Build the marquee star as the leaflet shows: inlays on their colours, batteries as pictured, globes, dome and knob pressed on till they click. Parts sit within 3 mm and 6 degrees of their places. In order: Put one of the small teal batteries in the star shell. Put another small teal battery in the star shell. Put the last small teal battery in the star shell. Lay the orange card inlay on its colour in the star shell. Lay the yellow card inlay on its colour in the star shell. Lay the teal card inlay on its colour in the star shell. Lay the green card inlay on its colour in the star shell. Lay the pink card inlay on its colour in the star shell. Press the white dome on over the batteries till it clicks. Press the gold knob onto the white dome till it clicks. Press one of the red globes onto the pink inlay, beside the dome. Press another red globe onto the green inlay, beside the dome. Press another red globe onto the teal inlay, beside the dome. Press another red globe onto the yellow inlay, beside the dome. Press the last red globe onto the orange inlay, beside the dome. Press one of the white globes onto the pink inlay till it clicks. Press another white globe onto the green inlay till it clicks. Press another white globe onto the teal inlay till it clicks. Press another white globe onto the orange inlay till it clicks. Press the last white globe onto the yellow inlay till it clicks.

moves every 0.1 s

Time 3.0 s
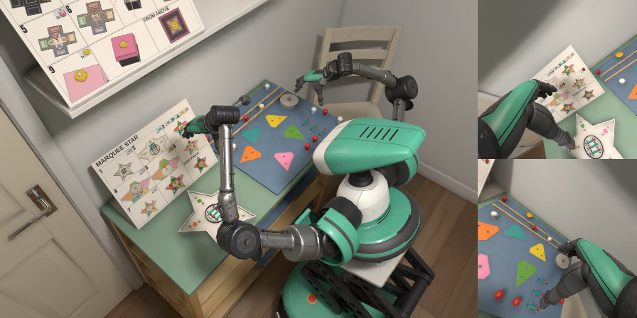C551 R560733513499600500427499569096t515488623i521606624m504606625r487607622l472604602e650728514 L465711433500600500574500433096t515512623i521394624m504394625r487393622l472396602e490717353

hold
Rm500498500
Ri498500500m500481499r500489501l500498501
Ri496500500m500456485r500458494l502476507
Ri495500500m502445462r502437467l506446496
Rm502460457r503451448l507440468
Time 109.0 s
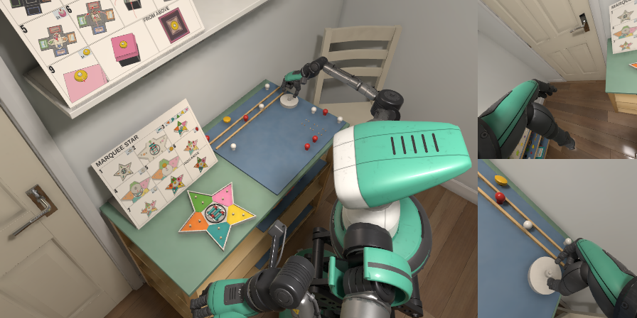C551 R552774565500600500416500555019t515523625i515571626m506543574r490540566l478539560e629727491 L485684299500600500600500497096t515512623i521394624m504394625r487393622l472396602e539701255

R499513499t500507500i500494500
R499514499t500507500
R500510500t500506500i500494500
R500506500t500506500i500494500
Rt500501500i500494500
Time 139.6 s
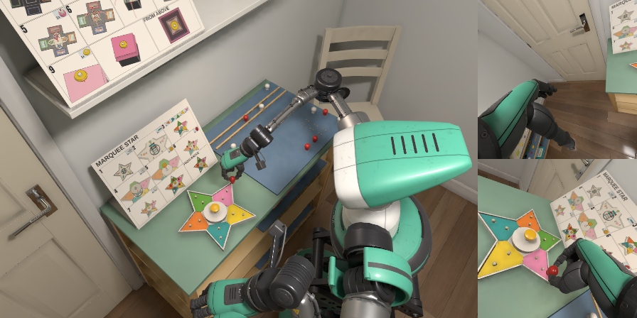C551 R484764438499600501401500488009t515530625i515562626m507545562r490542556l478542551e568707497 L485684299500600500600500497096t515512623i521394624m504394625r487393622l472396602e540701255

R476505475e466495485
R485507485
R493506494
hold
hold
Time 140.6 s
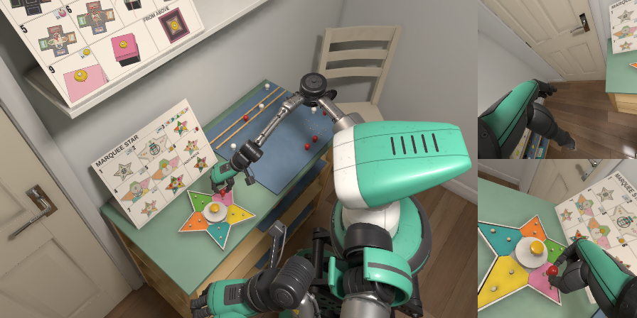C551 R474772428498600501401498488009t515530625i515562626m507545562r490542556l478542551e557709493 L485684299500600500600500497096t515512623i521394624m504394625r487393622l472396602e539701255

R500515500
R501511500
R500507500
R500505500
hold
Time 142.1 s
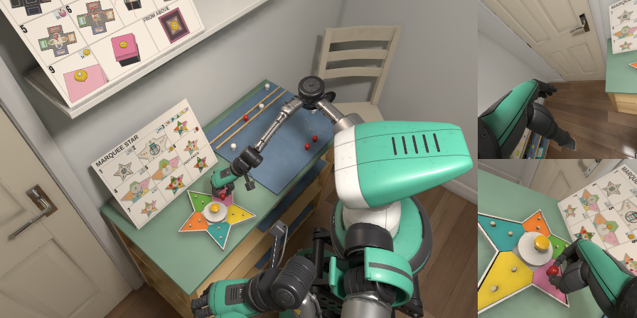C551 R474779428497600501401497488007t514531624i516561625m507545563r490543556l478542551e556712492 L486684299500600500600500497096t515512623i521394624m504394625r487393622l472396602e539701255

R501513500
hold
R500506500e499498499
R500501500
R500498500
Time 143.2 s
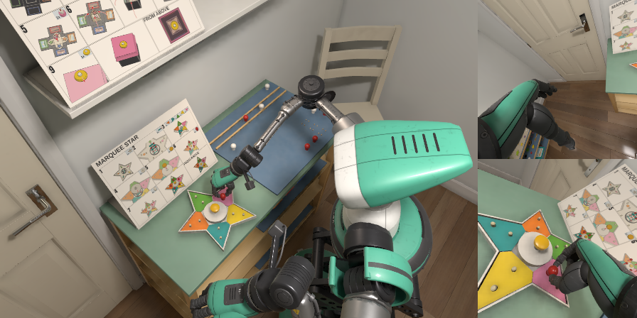C551 R474778428498600501401498488007t514531624i516561625m507545563r490543556l478542551e556711492 L485684299500600500600500497096t515512623i521394624m504394625r487393622l472396602e540701255

R500501500t501509498i501491498
Rt500499500i501500500
Ri501501500
Rt500499500i500502500
R500498500t500498500i500502500
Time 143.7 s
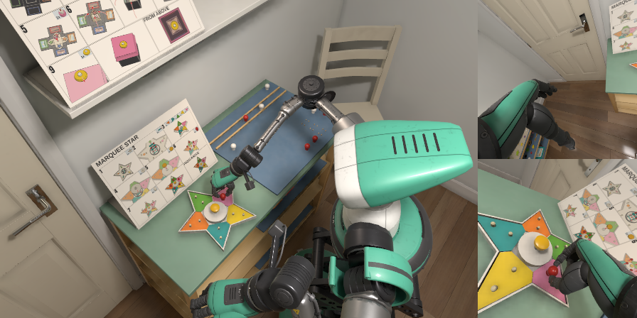C551 R474779429498600501401498488011t514528624i516563626m507545563r490543556l478542551e556711492 L485684299500600500600500497096t515512623i521394624m504394625r487393622l472396602e540701255

R500493500t501495500i500505500m500500502r500499501l500499501
R501487501t501491500i500510500m500499506r500498504
R502479505t501493500i499508500l501498505
R503475512m500500506r500498504l501499503
R506481525t500499500m499500506r500499505l501498504
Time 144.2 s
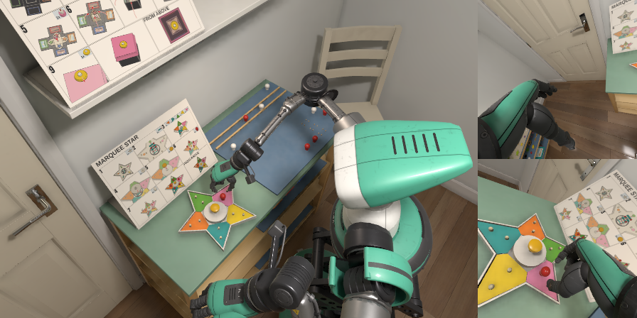C551 R475772430498600501401498488023t515520624i516573626m507544568r490541560l478540554e560709494 L485684299500600500600500497096t515512623i521394624m504394625r487393622l472396602e540701255

R509491538l501498503
R510497547r500501503e538503515
R511499552m500500501r500500502l500500502e540504513
R512500554r500500502
R512500554
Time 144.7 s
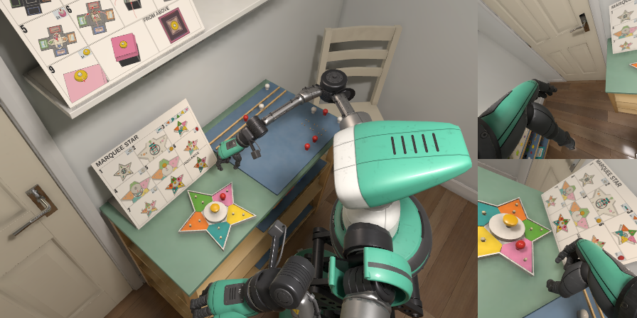C551 R480768453498600501401498488024t515519624i515574626m506543574r490540565l479538558e579711501 L485684299500600500600500497096t515512623i521394624m504394625r487393622l472396602e540701255

R512499554l500501501
R512500554
R512500554500500499500
R512500554
R512500554
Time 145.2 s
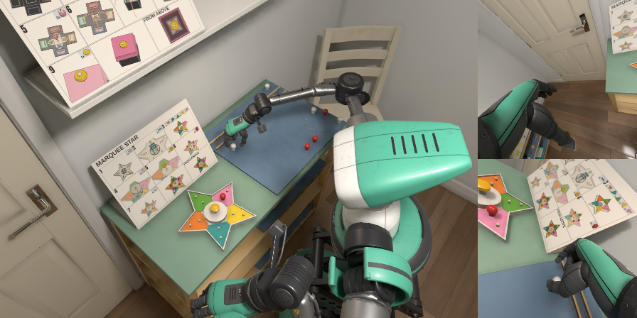C551 R487768484499600500401499488024t515519624i515574626m506543574r490540566l478539560e595716502 L485684299500600500600500497096t515512623i521394624m504394625r487393622l472396602e540701255

R512500554
R512500554
R512499554
R512499555
R512501554
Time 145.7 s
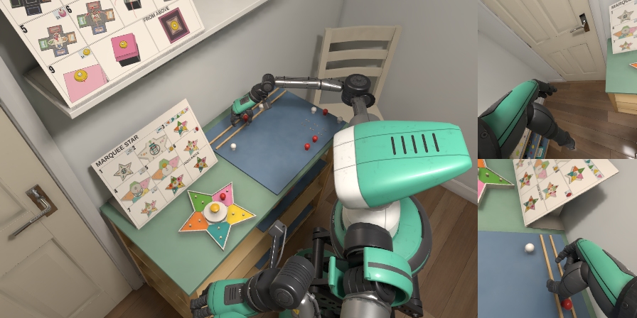C551 R494768511499600500401499488024t515519624i515574626m506543574r490540566l478539560e600717502 L485684299500600500600500497096t515512623i521394624m504394625r487393622l472396602e540701255

R511505550
R509509544500500499500
R507513532
R504513520
R502508510
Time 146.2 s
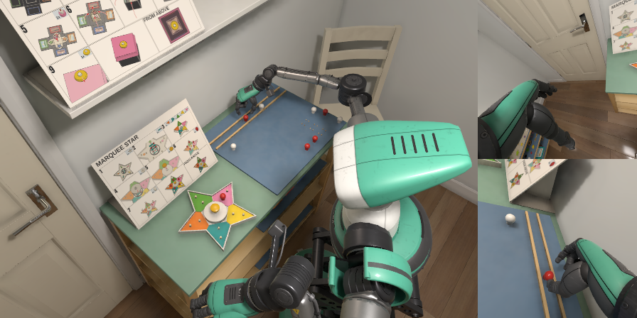C551 R499773534500600499401500488024t515519624i515574626m506543574r490540566l478539560e596717502 L485684299500600500600500497096t515512623i521394624m504394625r487393622l472396602e540701255

R501502503
hold
hold
R500508500t500503500i500495500
R500515501t500506500i500493500
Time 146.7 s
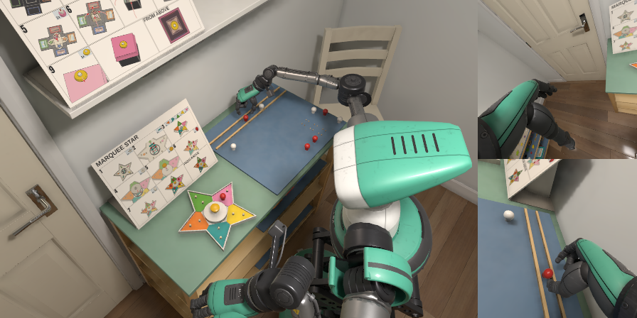C551 R499775534500600500401500488023t515520624i515573626m506543574r490540566l478539560e596717502 L485684299500600500600500497096t515512623i521394624m504394625r487393622l472396602e540701255

R500515501i500493500
R500511500t500505500i500493499
R500506500t500504500i500493500
R500502500t500504500i500494500
Rt500505500i500494500
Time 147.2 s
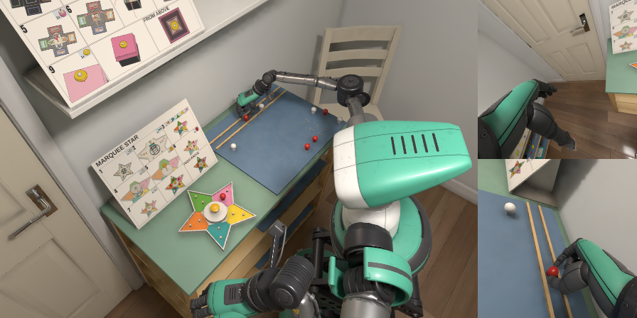C551 R499780535500600500401500488011t515527625i515562626m506544574r490540566l478539560e595718502 L485684299500600500600500497096t515512623i521394624m504394625r487393622l472396602e540701255

Rt500503499
Rt500507498i501492497m500500499r500500498l501500499
Rt501511497i502488496m500500497r500500497l501500497
Rt501512497i502489496r500500497
Rt501514497i502488496m500500497r500500497l501500497
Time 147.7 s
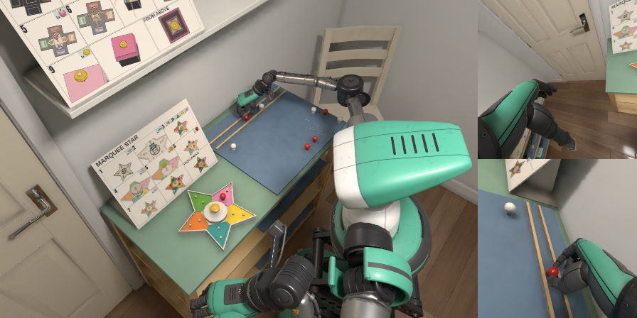C551 R499780535500600500401500488009t515528624i516560626m506544572r490540564l479539557e595718502 L485684299500600500600500497096t515512623i521394624m504394625r487393622l472396602e540701255

R500499499m500500497r500500497
R499494498m500500497r500500497l500500498
R498487495t501513497m500500497r500500497l500500498
R496476486
R493467476m500500497r500501497l500501498
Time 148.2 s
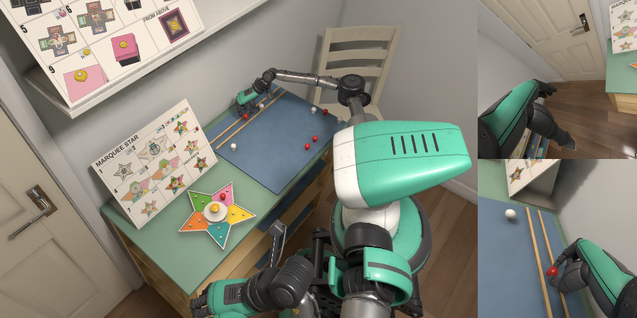C551 R498775532500600500401500488009t515528625i516560626m506544567r490540559l479539554e597717502 L485684300500600500600500497096t515512623i521394624m504394625r487393622l472396602e540701255

R490466464
R487472456m500500497l500501498
R484483451
R483492450500500500500m500501498r500501499l500501499
R483498450
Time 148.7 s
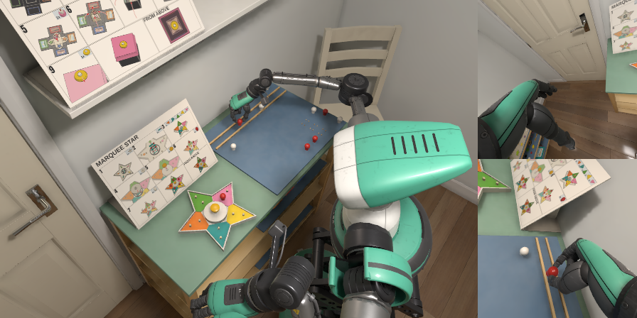C551 R491763509500600501401500488009t515528625i516560626m506544564r490541557l478541551e597716502 L485684299500600500600500497096t515512623i521394624m504394625r487393622l472396602e540701255

R483499451
R483500451m500500499r499501499l500501500
R483500451e480494501
R482500451
R482499451
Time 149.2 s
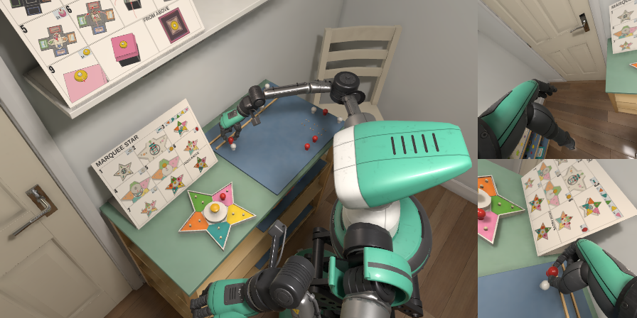C551 R481763483500600501401500488009t515528625i516560626m506545563r490542556l478542551e588714502 L485684299500600500600500497096t515512623i521394624m504394625r487393622l472396602e540701255

R482501451
R481500452
R481500452
R480500452
R480500452e461492486
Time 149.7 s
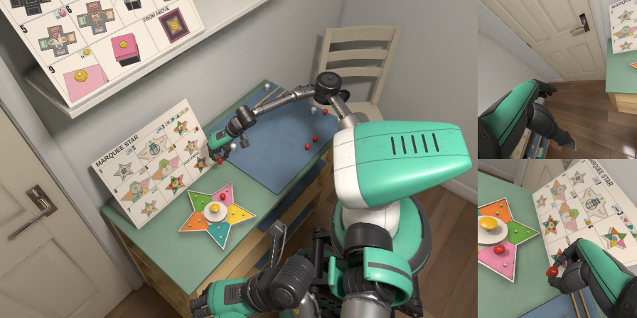C551 R470763457500600500401500488009t515528625i516560626m506545562r490542556l478542551e570712498 L485684299500600500600500497096t515512623i521394624m504394625r487393622l472396602e540701255

R479500452e462490484
R479499452
R479500453
R480501458
R483504463
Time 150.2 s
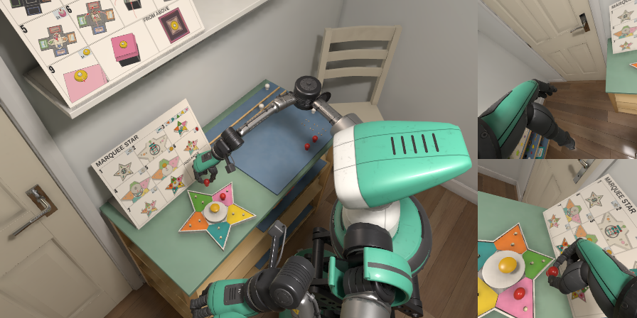C551 R459763432500600501401500488009t515528625i516560626m506545562r490542556l478542551e550709488 L485684299500600500600500497096t515512623i521394624m504394625r487393622l472396602e540701255

R488507473
R493509484
R497507493
hold
hold
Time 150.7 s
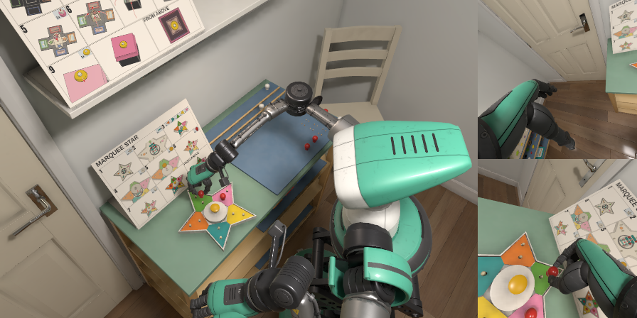C551 R455767424500600501401500488009t515528625i516560626m506545562r490542556l478542551e543711483 L485684299500600500600500497096t515512623i521394624m504394625r487393622l472396602e540701255

hold
R501509500501500500500e499499499
R501519501502500500500
R500521501
R500519500
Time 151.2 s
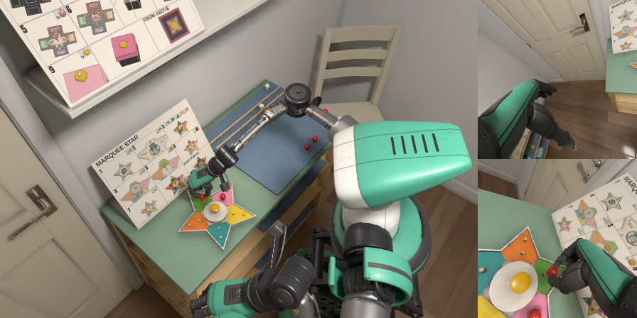C551 R455773424500600502401500488009t515528625i516560626m506545562r490542556l478542551e543712482 L485684299500600500600500497096t515512623i521394624m504394625r487393622l472396602e540701255

R501515500
R501511500
R500508500
R500506500
hold
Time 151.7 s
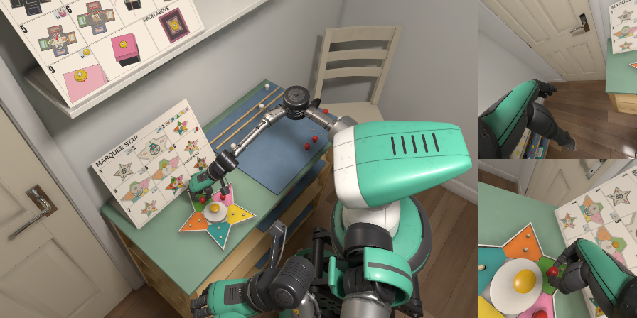C551 R455779424499600502401500488010t515528625i516560626m506545562r490542556l478542551e542715482 L485684299500600500600500497096t515512623i521394624m504394625r487393622l472396602e540701255

hold
R500502500t502522493i503481493m500500501r500501501
Rt504532487i506471486l501499501
R500503500t504535485i506468484r500501500l501500500
hold
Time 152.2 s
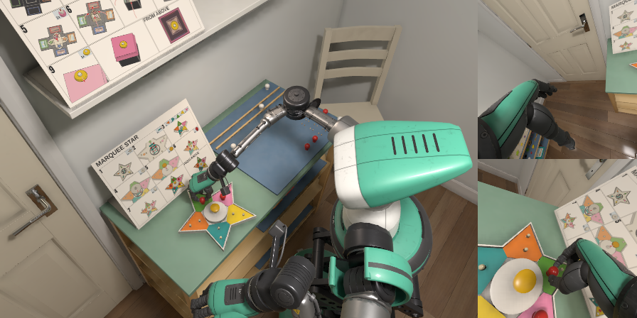C551 R455779424499600502401500488008t515529624i516560626m506545563r490543557l478542551e542715482 L485684299500600500600500497096t515512623i521394624m504394625r487393622l472396602e540701255

R500504500
R500507500i506467483m500500499r500500499
R500510500
R500513500
R500514501
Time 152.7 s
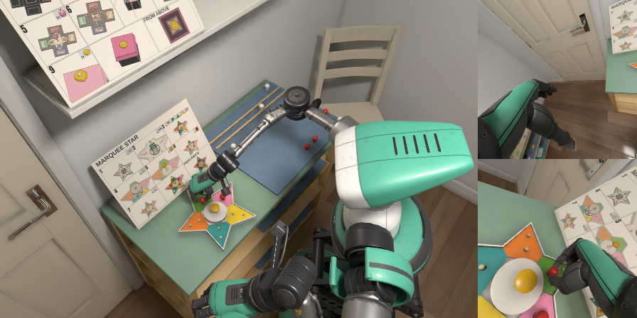C551 R455779424498600502401499488008t514529624i516560625m506545562r490543556l478542551e542715482 L486684299500600500600500497096t515512623i521394624m504394625r487393622l472396602e540701255

R500512501
R500507501
R500502501
R500499501
R500497500e500495500
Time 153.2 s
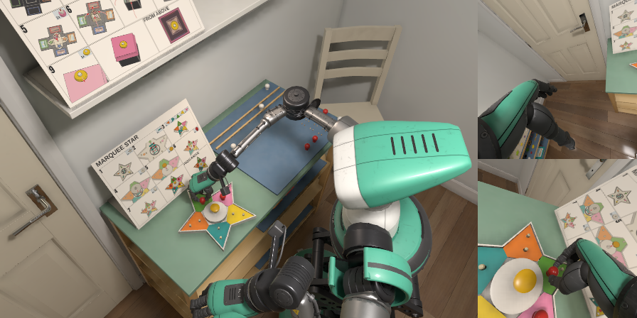C551 R455779424500600502401500488008t515529624i516559625m506545562r490543556l478542551e542715482 L485684299500600500600500497096t515512623i521394624m504394625r487393622l472396602e540701255

R500497500
hold
R500497500
hold
hold
hold
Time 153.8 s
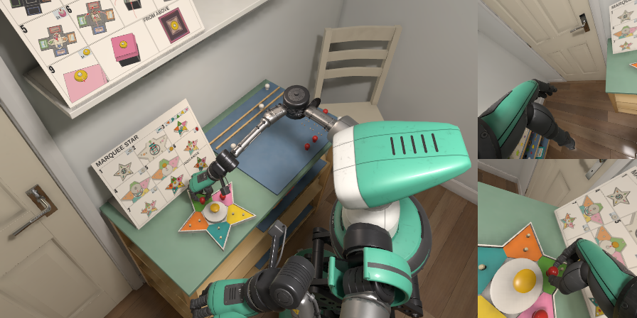C551 R455778424499600502401500488008t515529624i516559625m506545562r490543556l478542551e542714482 L485684299500600500600500497096t515512623i521394624m504394625r487393622l472396602e539701255

R500500500t503528490i505473488
R500501500t501511497i502489496
R500501500t500499500i500501500
Rt500499500i500501500
Rt500499500i500502500
